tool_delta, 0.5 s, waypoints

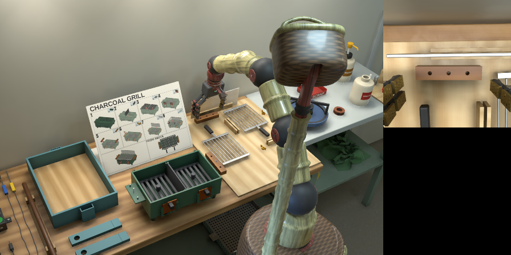R 139 1314 1779, -7 99 10, 85 0 53, 132. Base. Camera 2216, 3 62 78, 100 -5 0

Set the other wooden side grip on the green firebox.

R509501507500500504500 B500500500
